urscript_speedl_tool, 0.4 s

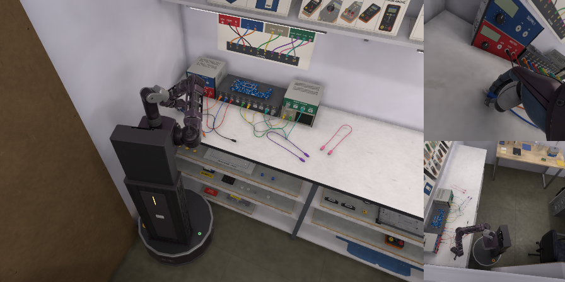R -243 1312 1411, 1 99 17, 83 -10 55, 16, tips 14 26 104, 17 54 105, 3 54 105, -10 55 102, -24 56 91. Base. Camera 2125, -2 76 65, 100 3 0

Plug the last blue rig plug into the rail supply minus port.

speedl(in_tool([-0.011, -0.001, -0.002, 0.00, 0.00, 0.00]), a=5)
rq_move(199)
set_thumb([-0.003, 0.005, 0.000])
set_index([0.000, -0.008, 0.001])
set_middle([0.000, -0.004, 0.000])
set_ring([0.000, -0.007, 0.000])
set_little([0.000, -0.006, 0.000])
set_base([0.000, 0.000, 0.000])
